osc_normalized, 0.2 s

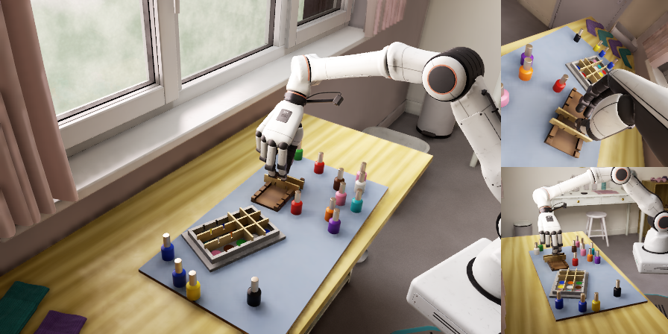R 627 228 75, 0 0 -100, -41 91 0, 11, tips 21 50 176, 34 83 178, 9 83 178, -14 57 94, -30 55 84. Camera -210 923 782, 69 -48 -54, -55 -83 3

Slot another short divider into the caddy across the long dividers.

[0.000, -0.003, -0.058, -0.014, -0.001, 0.018, 0.83, 0.000, 0.000, 0.000, 0.000, 0.000, 0.000, 0.000, 0.000, 0.000, 0.000, 0.000, 0.000, 0.000, 0.000, 0.000]
